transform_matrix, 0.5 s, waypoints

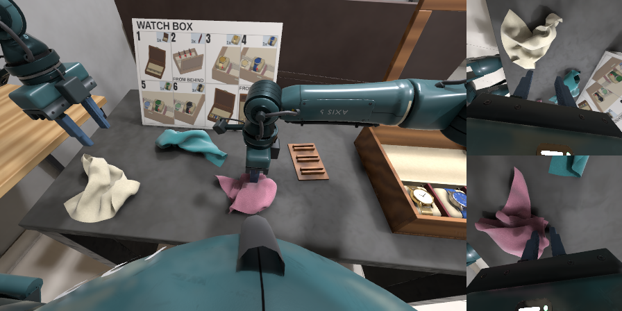R 407 -16 22, 1 0 -100, 100 1 1, 22. L 387 329 150, 0 -14 -99, 99 -12 2, 44. Base. Head 6 49. Camera 107 8 428, 66 7 -75, 10 -100 0
right matrix: -0.011 1.000 0.008 0.407 1.000 0.011 -0.003 -0.016 -0.003 0.008 -1.000 0.022; gripper: 0.022
left matrix: 0.126 0.992 -0.001 0.387 0.982 -0.125 -0.142 0.329 -0.141 0.017 -0.990 0.150; gripper: 0.044
base: 0.000 0.000 0.000
head: 0.100 0.851

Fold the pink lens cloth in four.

right matrix: -0.007 1.000 0.003 0.401 0.981 0.006 0.193 -0.027 0.193 0.005 -0.981 0.079; gripper: 0.035
left matrix: 0.043 0.999 -0.005 0.387 0.989 -0.044 -0.141 0.253 -0.141 0.002 -0.990 0.139
head: 0.101 0.851
